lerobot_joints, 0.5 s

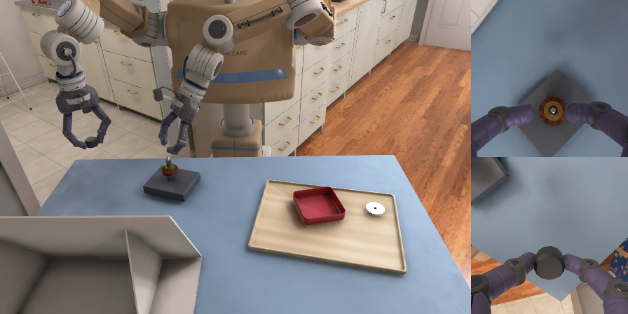R joints 132 13 -146 69 -62 52 -172, 491 -298 151, 0 0 -100, 66 -75 0, 22, tips 0 -20 145, 0 19 146. L joints 120 -10 -116 76 -38 13 -136, 478 -111 126, 32 -45 -83, -81 -58 0, 27, tips 0 22 130, 0 -21 131. Torso joints 467. Base. Camera 1201 187 609, -81 -14 -56, -13 99 -5
{"right_j1.pos": 131.9, "right_j2.pos": 13.0, "right_j3.pos": -146.4, "right_j4.pos": 68.8, "right_j5.pos": -61.9, "right_j6.pos": 51.8, "right_j7.pos": -172.1, "right_grip.pos": 18, "right_thumb_x.pos": 0.0, "right_thumb_y.pos": -19.8, "right_thumb_z.pos": 145.2, "right_index_x.pos": 0.0, "right_index_y.pos": 18.9, "right_index_z.pos": 146.1, "left_j1.pos": 120.1, "left_j2.pos": -9.8, "left_j3.pos": -115.5, "left_j4.pos": 76.0, "left_j5.pos": -38.1, "left_j6.pos": 12.7, "left_j7.pos": -136.2, "left_grip.pos": 21, "left_thumb_x.pos": 0.0, "left_thumb_y.pos": 21.9, "left_thumb_z.pos": 130.3, "left_index_x.pos": 0.0, "left_index_y.pos": -21.3, "left_index_z.pos": 130.8, "t1.pos": 467.3, "forward.pos": 0.0, "left.pos": 0.0, "turn_left.pos": 0.0}

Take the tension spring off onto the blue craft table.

{"right_j1.pos": 131.9, "right_j2.pos": 13.0, "right_j3.pos": -146.4, "right_j4.pos": 68.9, "right_j5.pos": -61.9, "right_j6.pos": 51.9, "right_j7.pos": -172.0, "right_grip.pos": 6, "right_thumb_x.pos": 0.0, "right_thumb_y.pos": -5.7, "right_thumb_z.pos": 139.4, "right_index_x.pos": 0.0, "right_index_y.pos": -3.8, "right_index_z.pos": 136.6, "left_j1.pos": 117.5, "left_j2.pos": -11.0, "left_j3.pos": -116.4, "left_j4.pos": 75.3, "left_j5.pos": -36.7, "left_j6.pos": 11.0, "left_j7.pos": -136.7, "left_grip.pos": 21, "left_thumb_x.pos": 0.0, "left_thumb_y.pos": 22.0, "left_thumb_z.pos": 130.3, "left_index_x.pos": 0.0, "left_index_y.pos": -21.8, "left_index_z.pos": 130.8, "t1.pos": 467.3, "forward.pos": 0.2, "left.pos": -0.1, "turn_left.pos": 0.0}
